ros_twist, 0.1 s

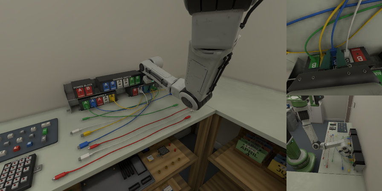R 887 -202 41, 42 0 -91, 0 100 0, 19. Base. Camera 167 245 419, 78 -44 -45, -51 -86 -3

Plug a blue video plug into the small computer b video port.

twist: {linear: {x: 0.020, y: -0.001, z: 0.000}, angular: {x: 0.00, y: 0.00, z: 0.00}}
gripper: {position: 0.000}
cmd_vel: {linear: {x: 0.000, y: 0.000}, angular: {z: 0.00}}
